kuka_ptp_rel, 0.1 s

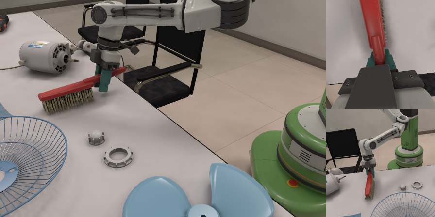R joints -76 69 90 79 -56 -75 -51, 822 327 34, 21 22 -95, 71 -70 0, 26. Torso joints 369. Camera 488 1099 469, 14 -83 -54, -99 -17 0

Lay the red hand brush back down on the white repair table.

PTP_REL {A1 0.08, A2 -0.03, A3 -0.02, A4 -0.18, A5 -0.06, A6 0.02, A7 0.12}
GRIP(0.0)
